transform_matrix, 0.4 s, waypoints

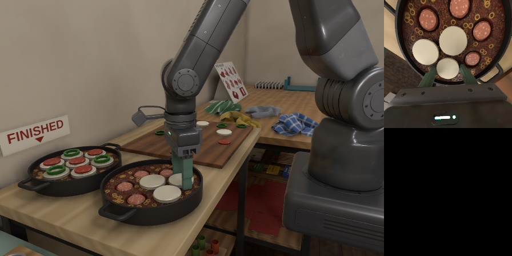R 390 144 45, 0 0 -100, 71 -70 0, 61. Base. Camera 140 616 320, 41 -87 -29, -91 -42 -1
matrix: 0.704 0.710 0.002 0.390 0.710 -0.704 0.001 0.144 0.002 0.001 -1.000 0.045; gripper: 0.061
base: 0.000 0.000 0.000

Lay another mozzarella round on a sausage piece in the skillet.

matrix: 0.704 0.710 0.002 0.391 0.710 -0.704 0.001 0.141 0.002 0.000 -1.000 0.059; gripper: 0.071
